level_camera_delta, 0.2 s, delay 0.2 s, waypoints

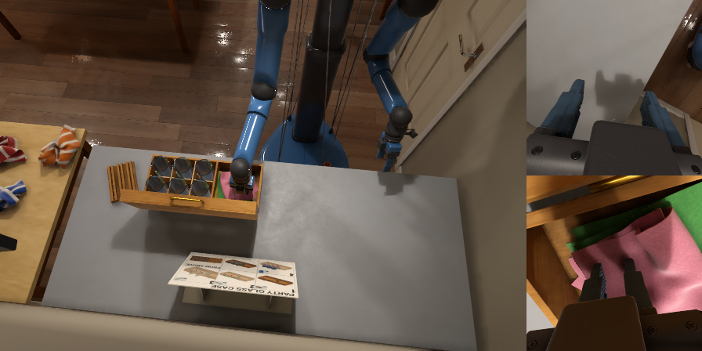R -85 1397 522, 0 100 1, -99 0 17, 25. L 488 1292 603, -4 93 -38, -8 37 92, 70. Base. Camera 2255, 0 92 39, 100 0 0

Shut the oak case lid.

R498468504499499500500 L500500500 B500499500
